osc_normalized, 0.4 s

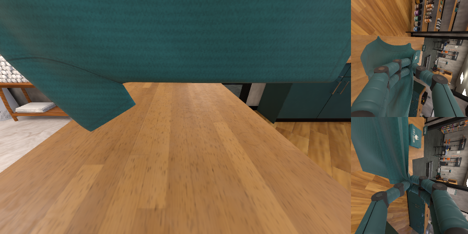R 426 -288 541, 80 1 -60, 60 -1 80, 0, tips 0 -8 145, 12 9 147, -12 8 147. L 435 331 545, 79 1 -61, 61 -1 79, 0, tips 0 11 146, 12 -7 147, -12 -7 146. Base. Head 0 30. Camera 199 0 243, 87 0 -50, 0 -100 0

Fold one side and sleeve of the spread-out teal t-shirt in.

[-0.045, 0.004, 0.052, 0.001, -0.055, 0.000, 1.00, 0.000, 0.000, 0.000, 0.000, 0.000, 0.000, 0.000, 0.000, 0.000, -0.045, 0.000, 0.055, -0.002, -0.055, 0.000, 1.00, 0.000, 0.000, 0.000, 0.000, 0.000, 0.000, 0.000, 0.000, 0.000, 0.000, 0.000, 0.000, 0.000, 0.000]
